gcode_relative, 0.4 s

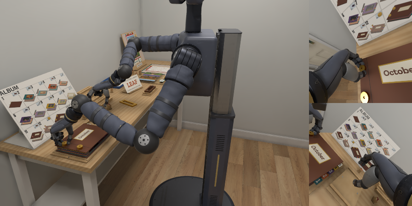R 522 42 929, 24 4 -97, 96 15 24, 57, tips 15 11 124, 23 82 125, 6 83 125, -10 40 66, -21 39 60. L 583 312 854, 0 0 -100, -100 -9 0, 16, tips 17 -31 124, 24 -62 125, 6 -61 125, -10 -40 59, -21 -41 54. Base. Camera 49 1151 1436, 14 -91 -40, -99 -15 -1

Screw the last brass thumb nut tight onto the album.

T1 G91 G1 X0.0 Y0.0 Z0.0 A0.0 B0.0 C0.0 S56.4
T2 G91 G1 X-1.0 Y0.1 Z0.0 A-0.1 B0.2 C-41.1 S1.1
T2 M100 (thumb) -1.0 0.0 0.1
T2 M100 (ring) 0.0 -0.5 -1.0
T2 M100 (little) -0.1 -0.5 -1.2
